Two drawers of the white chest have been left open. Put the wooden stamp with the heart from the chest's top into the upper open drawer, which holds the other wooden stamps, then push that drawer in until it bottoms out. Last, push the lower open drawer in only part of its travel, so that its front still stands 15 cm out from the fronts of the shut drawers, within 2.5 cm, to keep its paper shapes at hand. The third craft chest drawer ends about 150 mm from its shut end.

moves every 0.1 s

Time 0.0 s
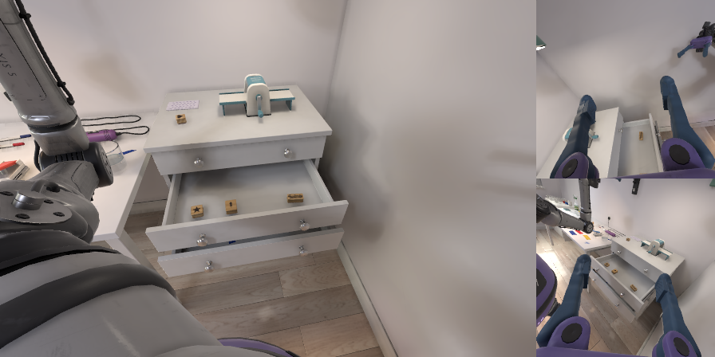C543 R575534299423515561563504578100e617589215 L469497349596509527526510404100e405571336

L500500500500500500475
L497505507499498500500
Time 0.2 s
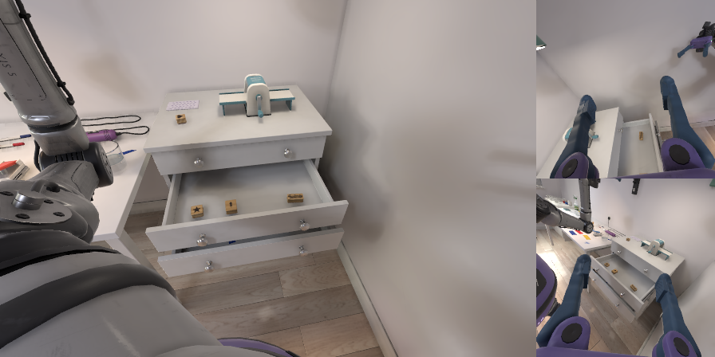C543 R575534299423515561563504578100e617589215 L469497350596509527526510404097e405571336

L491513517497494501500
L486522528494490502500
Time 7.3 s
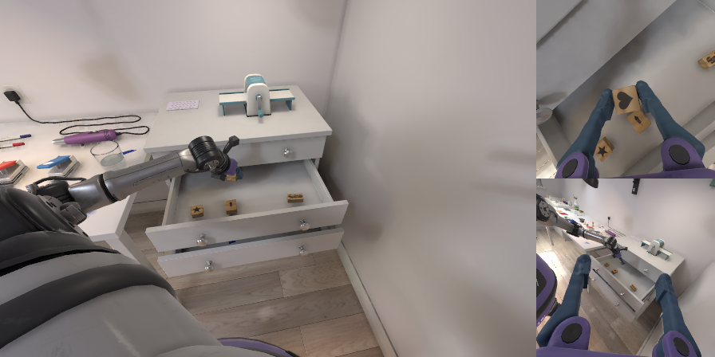C543 R575534299423515561563504578100e617589215 L470629395519581556595500468034e393583319

L510548515500504500500
L509543517
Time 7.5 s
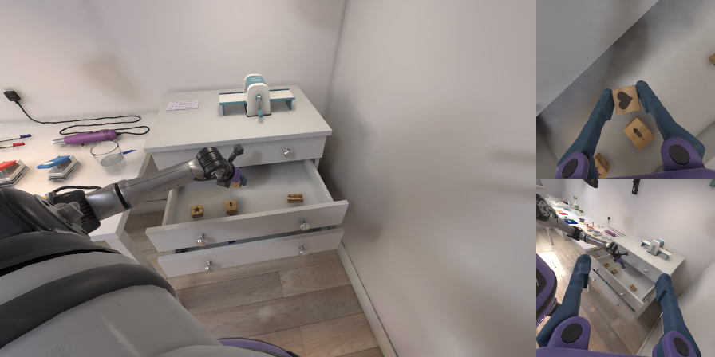C543 R575534299423515561563504578100e617589215 L473640399520581555594500466034e398588319

L507537517
L505527514
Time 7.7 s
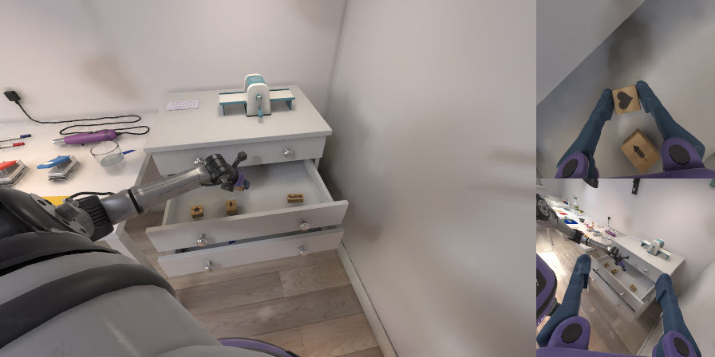C543 R575534299423515561563504578100e617589215 L474648402520581555594500465034e402593319

L503518511
L501509506
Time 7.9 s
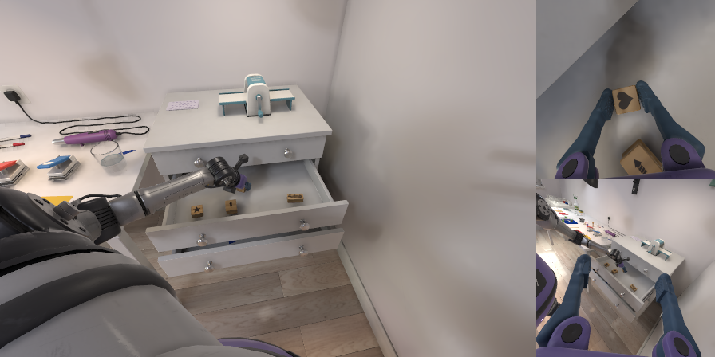C543 R575534299423515561563504578100e617589215 L475651404520581556594500465034e405595319

hold
hold
hold
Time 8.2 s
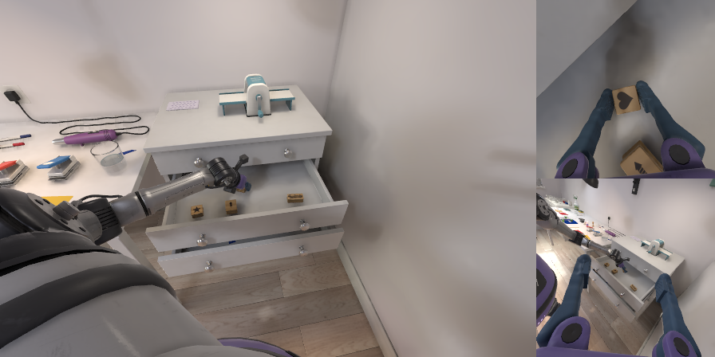C543 R575534299423515561563504578100e617589215 L475651404520580556594500466034e406595319

hold
L500502500
L500505500
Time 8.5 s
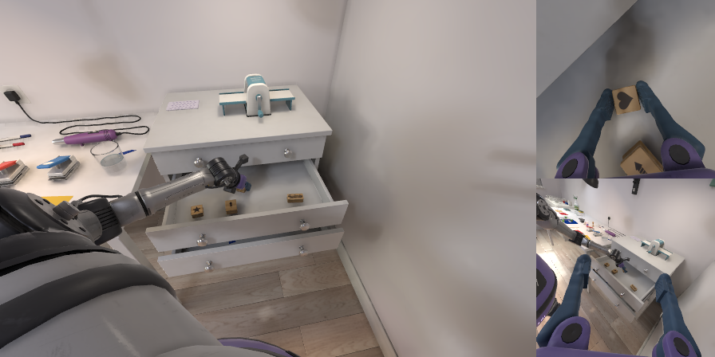C543 R575534299423515561563504578100e617589215 L475651404520580556594500466034e406595319

L500506500
L500506500
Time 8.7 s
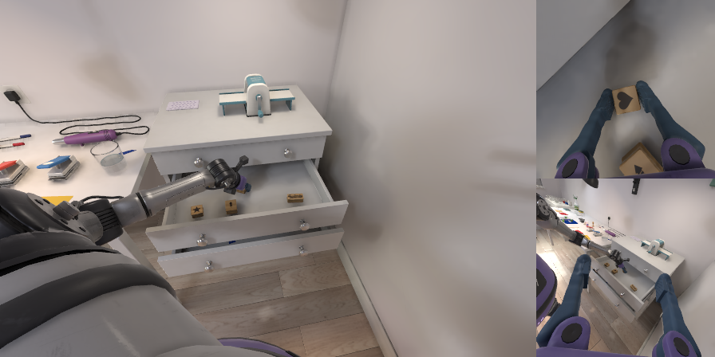C543 R575534299423515561563504578100e617589215 L475653404520580556594500466034e406596319

L500506500
L500506500
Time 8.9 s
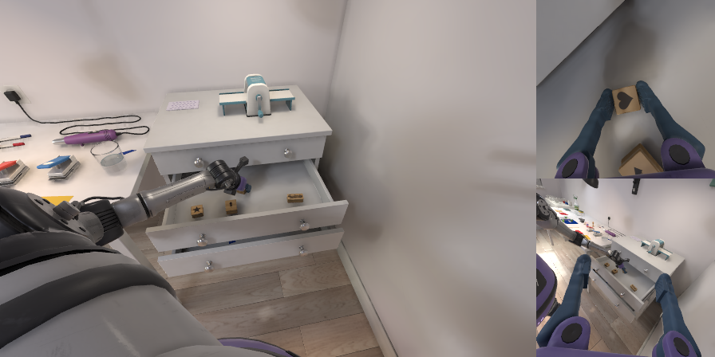C543 R575534299423515561563504578100e617589216 L475653405521580556594500466034e407596319

L500500500
hold
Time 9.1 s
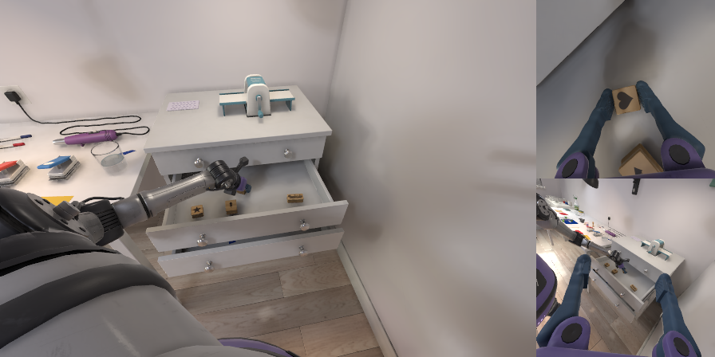C543 R575534299423515561563504578100e617589215 L475653404520580556594500466034e406596319

hold
hold
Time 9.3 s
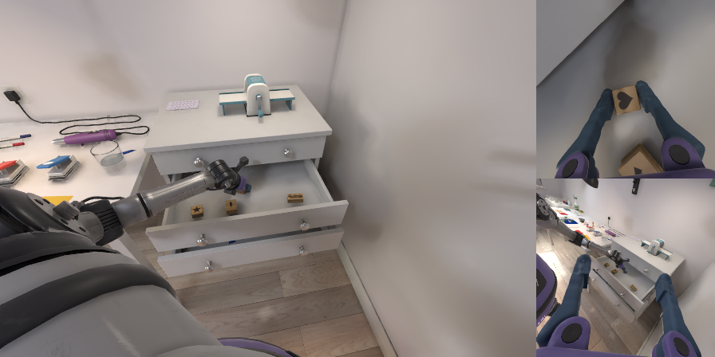C543 R575534299422515561563504578100e617589215 L475653404520580556594500466034e406596319

hold
hold
L500500500500500500521
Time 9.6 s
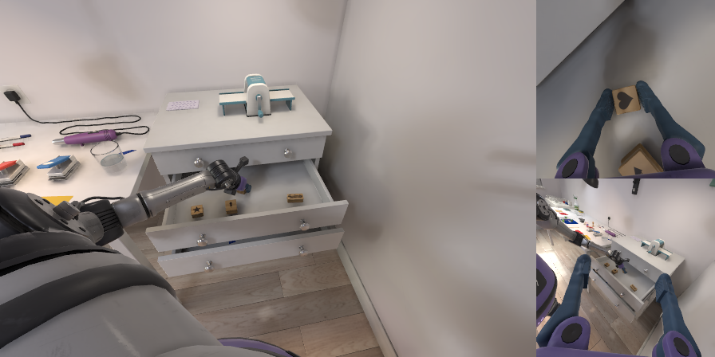C543 R575534299423515561563504578100e617589215 L475653404520580556594500466034e406596319

hold
hold
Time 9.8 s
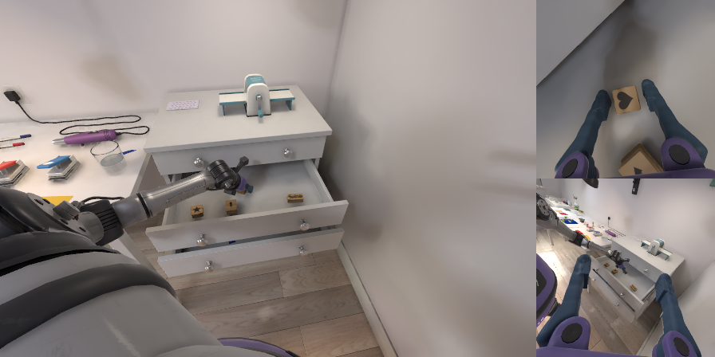C543 R575534299423515561563504578100e617589215 L475653404520580556594500466055e406596319

hold
L499494497
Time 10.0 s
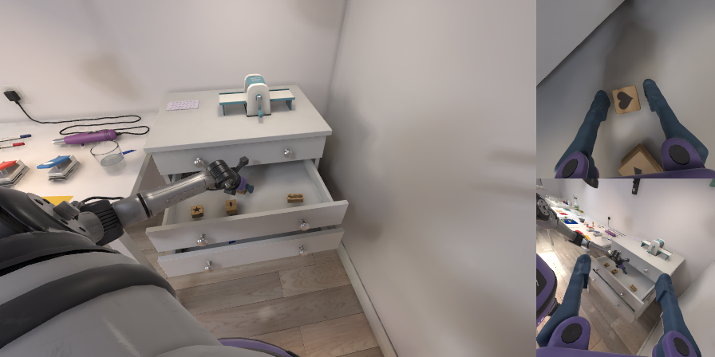C543 R575534299423515561563504578100e617589215 L475653404520580556594500466055e406596319

L497483492
L495470486
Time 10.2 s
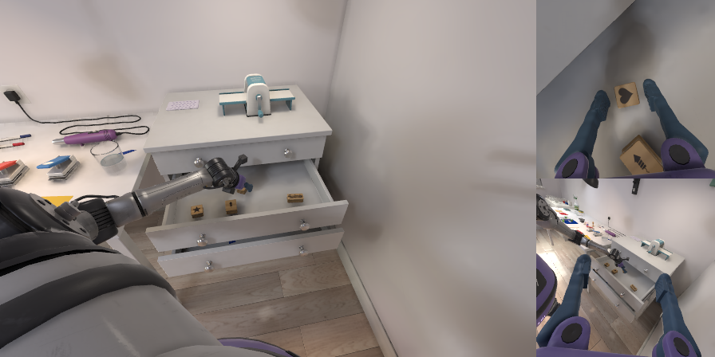C543 R575534299422515561563504578100e617589215 L474648402520580556594500466055e404594318

L493461481
L494458476499501499500
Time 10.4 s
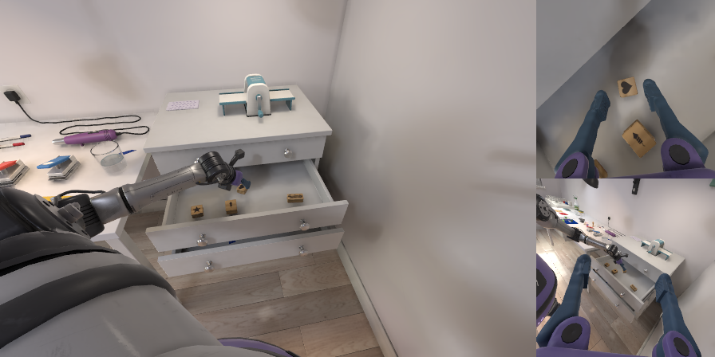C543 R575534299422515561563504578100e617589215 L472639397521580556594500466055e399590318

L498459471497502498500
L505466465496503498500
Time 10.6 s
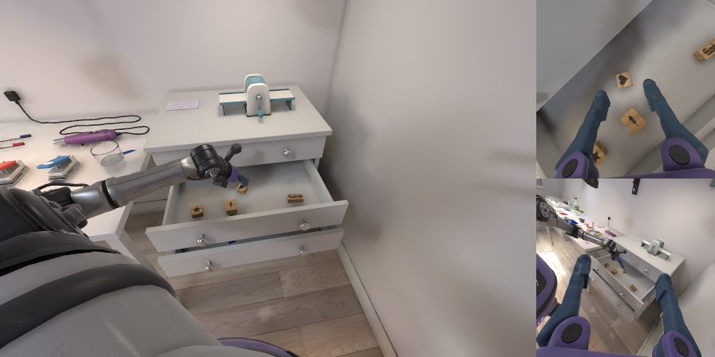C543 R575534299422515561563504578100e617589215 L472630391523581554593498464055e393585317

L512476459495504498500
L518486455494504498500
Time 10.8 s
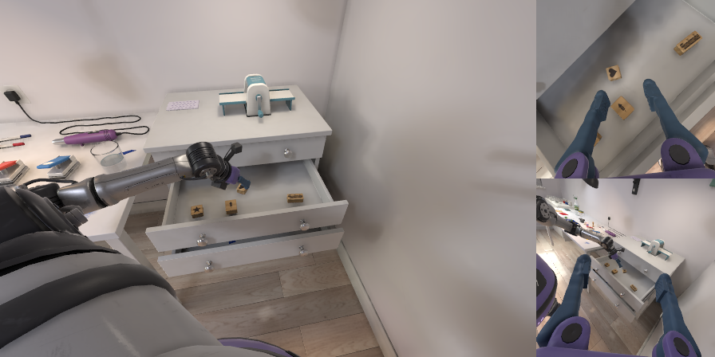C543 R575534299422515561563504578100e617589215 L475626381526583550592495461055e390581317

L523495453493504497500
L526500453493504497500
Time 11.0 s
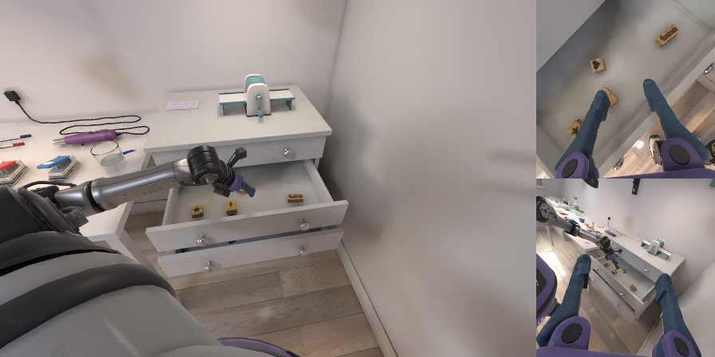C543 R575534299422515561563504578100e617589215 L480625371529584545591491459055e390582316

L526501453494505497500
L525500453494505497500
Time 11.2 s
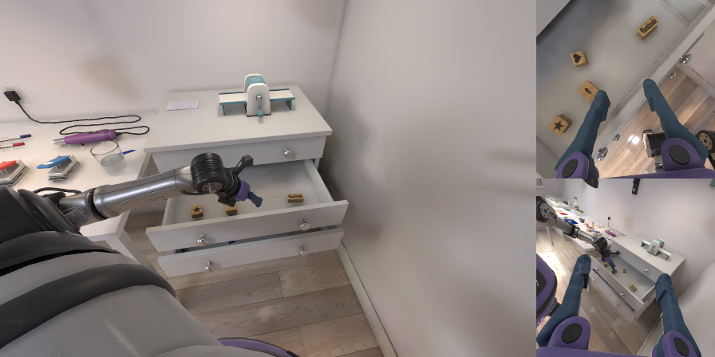C543 R575534299422515561563504578100e617589215 L486625360532585541589487456055e391585315

L525500453494504497500
L525506456494504497500
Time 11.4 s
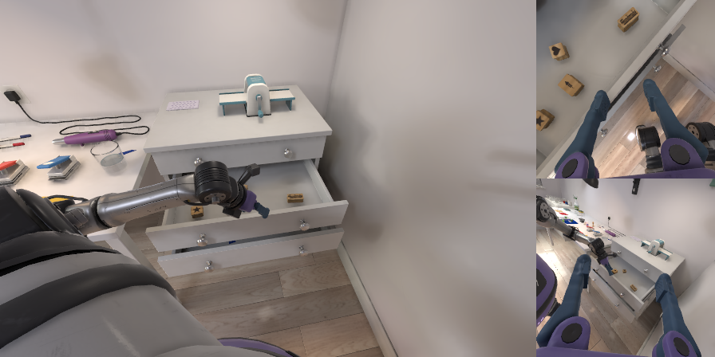C543 R575534299422515561563504578100e617589215 L491625350535586536587483454055e394589313

L523516460494504497500
L517526473496503498500
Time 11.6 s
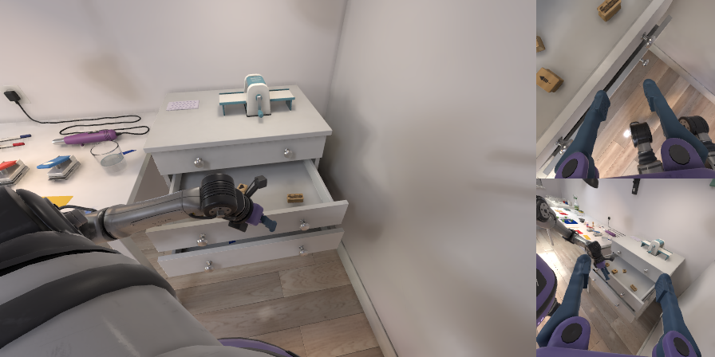C543 R575534299422515561563504578100e617589215 L496630342538587532586480453055e397594311

L509535490497502499500
L503535501498502499500
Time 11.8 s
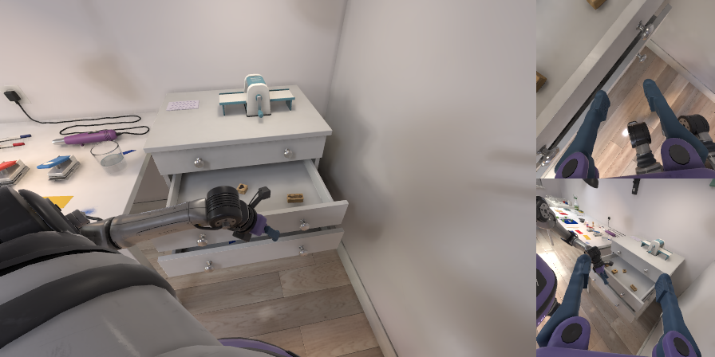C543 R575534299423515561563504578100e617589215 L497638341539587529585479452055e398597308

L500526504
L499515503
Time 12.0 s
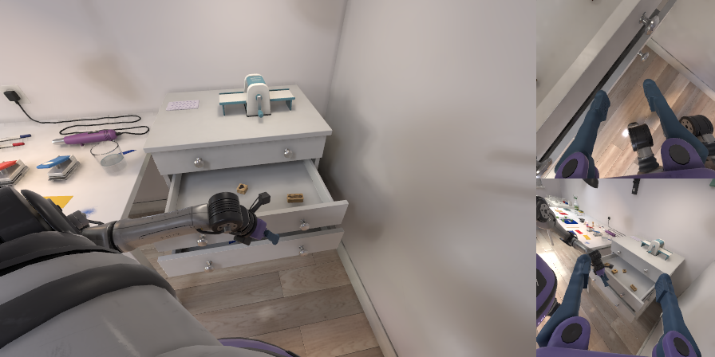C543 R575534299423515561563504578100e617589215 L497643342539587529585478451055e398598307

L499506501
hold
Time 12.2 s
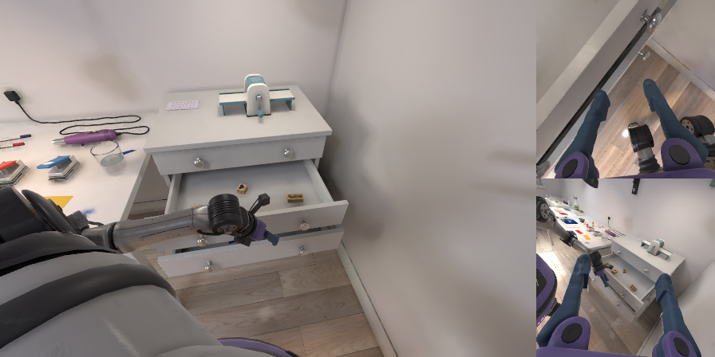C543 R575534299423515561563504578100e617589215 L497644342539587529584478451055e398598306

hold
hold
L499500508e499496506
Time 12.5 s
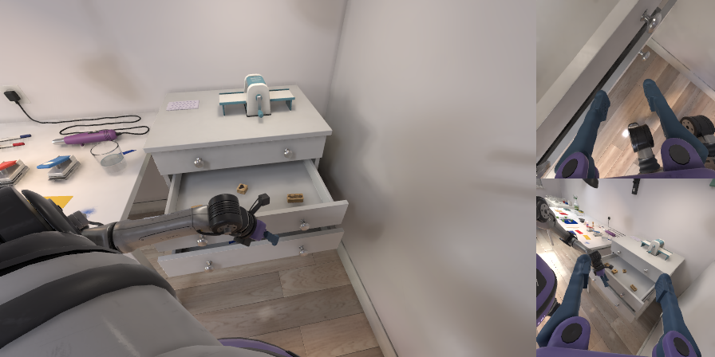C543 R575534299423515561563504578100e617589215 L497643342539587529584478451055e398598306

L497500516
L497501519501500501500
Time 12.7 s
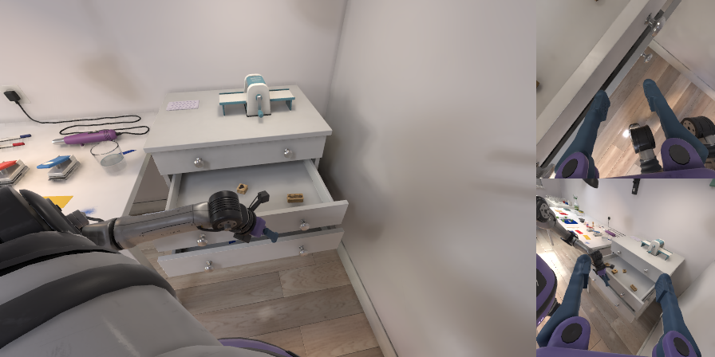C543 R575534299423515561563504578100e617589215 L497643345539587529585478451055e398597308

L497501519502499501500
L496500522503499501500
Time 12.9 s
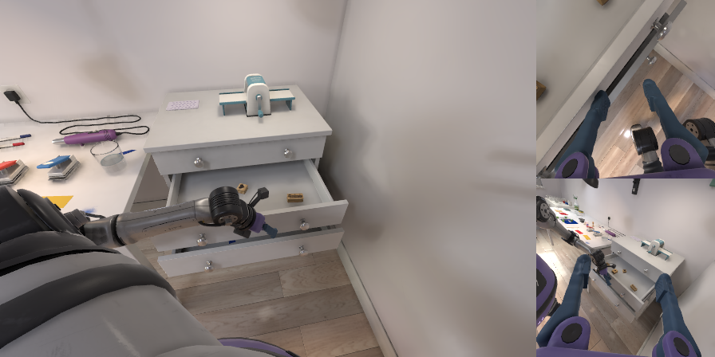C543 R575534299423515561563504578100e617589216 L496644349539587530585479451054e398596310

L494501529504499502500
L493501534505499503500
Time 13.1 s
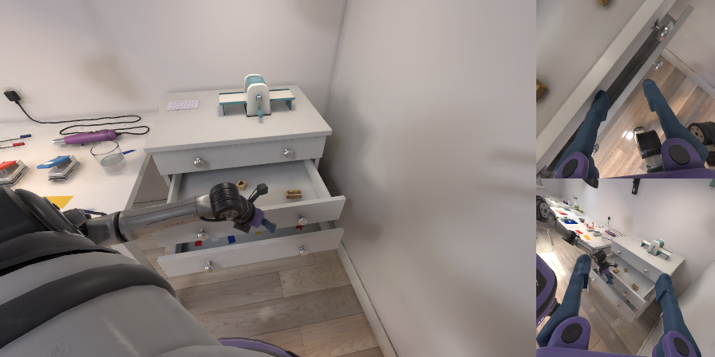C543 R575534299423515561563504578100e617589215 L495644354537587532585481451054e399596311

L492501539506499504500
L491501545507499505500
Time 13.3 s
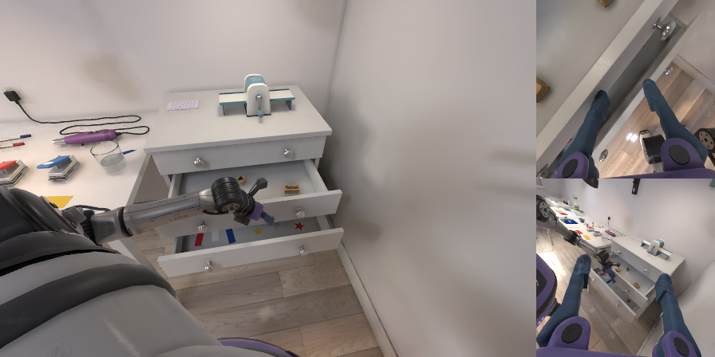C543 R575534299423515561563504578100e617589216 L494644362535587536586485451054e400595313

L490501549508498505500
L490500551508498505500
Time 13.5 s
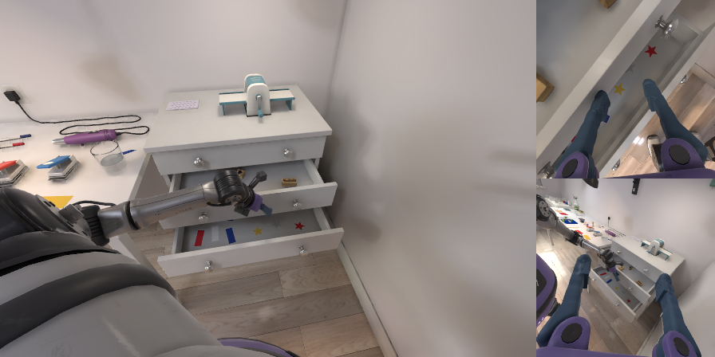C543 R575534299423515561563504578100e617589215 L492645372531586541587491452054e402595316

L490500551508498505500
L490500550508498505500
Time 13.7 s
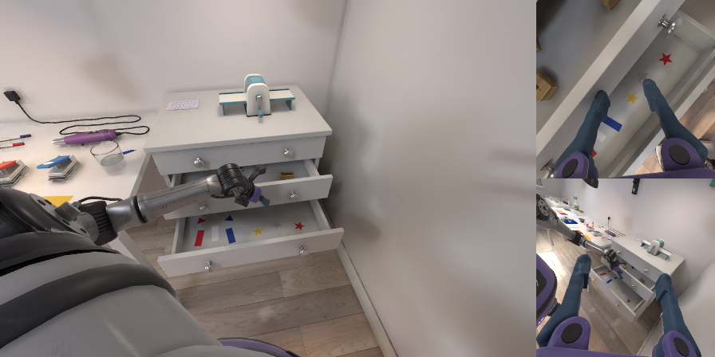C543 R575534299423515561563504578100e617589215 L490645383528585545588496453054e405595319

L491499548508498505500
L492499543507499504500
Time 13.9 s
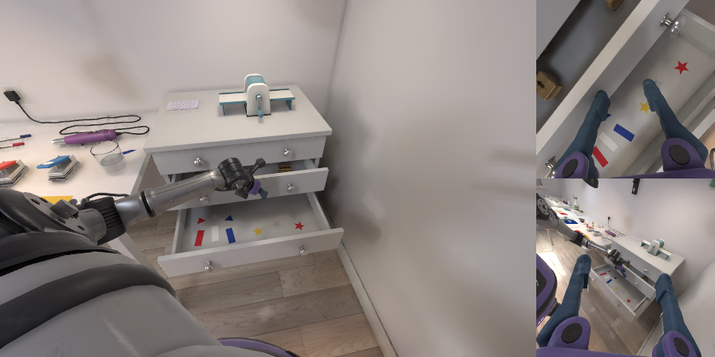C543 R575534299423515561563504578100e617589215 L488646393524583550589502454054e409595321

L493499537505500503500
L494500530
